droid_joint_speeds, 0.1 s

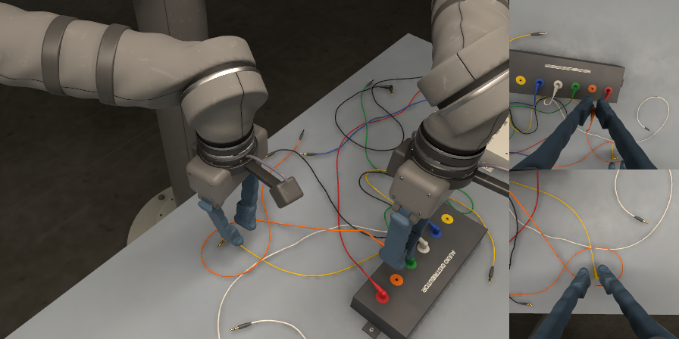R joints 89 21 -99 85 119 -93 58, 568 -49 53, 1 5 -100, 55 -83 -4, 14. L joints 82 15 -77 53 114 -108 95, 696 117 88, 4 -9 -100, 42 -90 10, 6. Camera 923 -159 594, -62 23 -75, 36 93 0

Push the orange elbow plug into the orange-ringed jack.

[-0.06, 0.02, 0.00, -0.01, -0.07, 0.04, -0.03, 0.89, -0.07, -0.13, 0.00, -0.34, -0.18, 0.18, -0.28, 1.00]
